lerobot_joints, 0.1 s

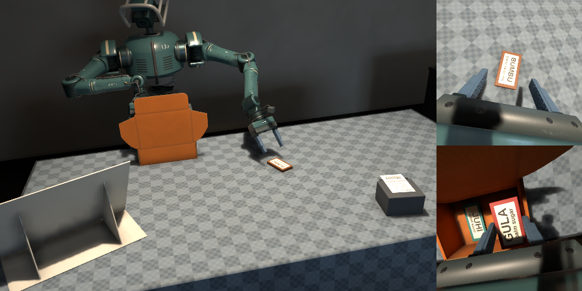R joints 80 31 -84 109 67 -90 78, 463 -83 134, 26 0 -96, -2 -100 -1, 50. L joints 83 44 -104 60 -123 43 -119, 689 427 74, 61 27 -75, 39 -92 -1, 81. Torso joints 340. Base. Camera 2188 -45 853, -89 14 -44, 19 98 -6
{"right_j1.pos": 80.3, "right_j2.pos": 30.8, "right_j3.pos": -84.0, "right_j4.pos": 108.7, "right_j5.pos": 67.5, "right_j6.pos": -90.1, "right_j7.pos": 77.9, "right_grip.pos": 45, "left_j1.pos": 82.6, "left_j2.pos": 43.9, "left_j3.pos": -104.3, "left_j4.pos": 60.1, "left_j5.pos": -123.4, "left_j6.pos": 42.8, "left_j7.pos": -119.1, "left_grip.pos": 74, "t1.pos": 340.0, "forward.pos": 0.0, "left.pos": 0.0, "turn_left.pos": 0.0}

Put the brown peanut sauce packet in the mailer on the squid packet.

{"right_j1.pos": 80.1, "right_j2.pos": 29.1, "right_j3.pos": -84.2, "right_j4.pos": 107.2, "right_j5.pos": 67.0, "right_j6.pos": -90.0, "right_j7.pos": 78.1, "right_grip.pos": 41, "left_j1.pos": 81.9, "left_j2.pos": 42.9, "left_j3.pos": -104.2, "left_j4.pos": 57.9, "left_j5.pos": -122.7, "left_j6.pos": 41.9, "left_j7.pos": -120.0, "left_grip.pos": 74, "t1.pos": 339.9, "forward.pos": 0.1, "left.pos": 0.0, "turn_left.pos": 0.0}
